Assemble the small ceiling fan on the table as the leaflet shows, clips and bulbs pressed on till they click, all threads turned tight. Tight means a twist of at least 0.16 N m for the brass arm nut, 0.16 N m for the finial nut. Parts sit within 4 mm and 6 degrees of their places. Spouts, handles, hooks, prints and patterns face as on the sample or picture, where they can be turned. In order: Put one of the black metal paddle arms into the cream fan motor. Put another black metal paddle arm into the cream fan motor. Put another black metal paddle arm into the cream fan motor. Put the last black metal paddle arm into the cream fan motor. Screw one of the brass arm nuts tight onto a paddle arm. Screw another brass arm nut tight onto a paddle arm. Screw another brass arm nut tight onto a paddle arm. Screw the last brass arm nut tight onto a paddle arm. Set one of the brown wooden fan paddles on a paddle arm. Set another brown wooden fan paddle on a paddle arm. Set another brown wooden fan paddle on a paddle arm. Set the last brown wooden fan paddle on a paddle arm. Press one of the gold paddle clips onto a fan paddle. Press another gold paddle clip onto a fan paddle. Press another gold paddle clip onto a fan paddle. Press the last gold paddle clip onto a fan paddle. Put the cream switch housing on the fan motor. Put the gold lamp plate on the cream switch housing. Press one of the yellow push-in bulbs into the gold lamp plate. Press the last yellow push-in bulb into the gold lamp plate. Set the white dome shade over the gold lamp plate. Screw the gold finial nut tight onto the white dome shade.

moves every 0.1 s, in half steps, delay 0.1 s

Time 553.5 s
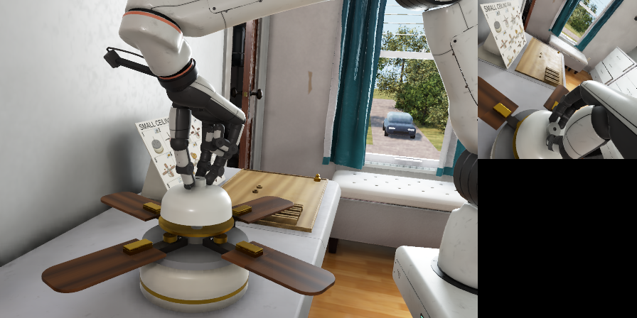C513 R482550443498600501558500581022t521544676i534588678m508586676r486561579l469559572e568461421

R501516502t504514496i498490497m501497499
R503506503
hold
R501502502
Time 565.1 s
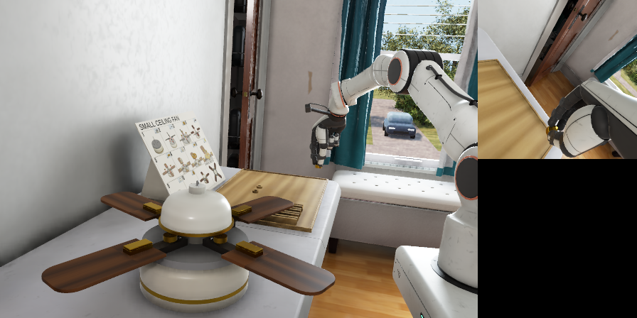C513 R576583635500600500491500600007t521553676i533579677m508583678r486560579l469560572e599498502

hold
hold
hold
R502498499
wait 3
R500480494500498500500
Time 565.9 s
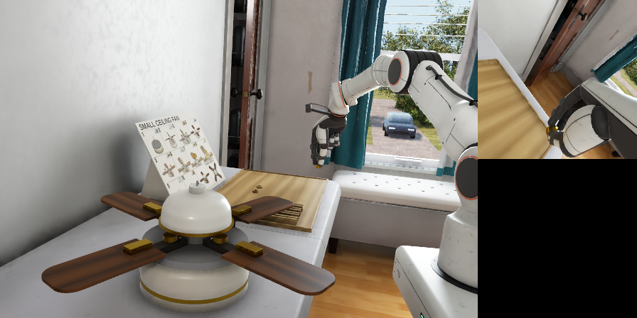C513 R576583636500600500491500600007t521553676i533579677m508583678r486560579l469560572e599498503

R495458487499496498500
R484432465497490497500
R471420443494480496500
R460418419494472496500
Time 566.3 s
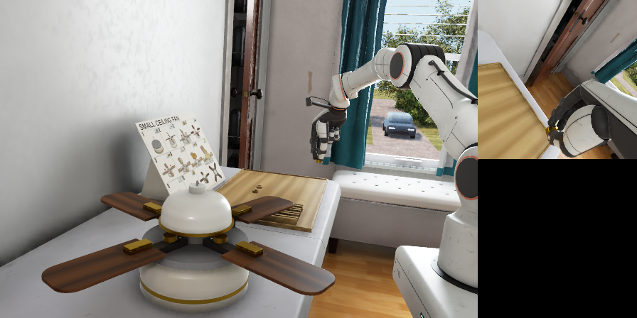C513 R575575632501600499488501599007t521553676i533579677m508583678r486560579l469560572e599493500

R453430402491468495500t501506499i499496499m500495498r499501500
R450442395490464495500t501507498
R446448390490462495500t501508498m500494498
R447456388490460495500t501509497i499496498
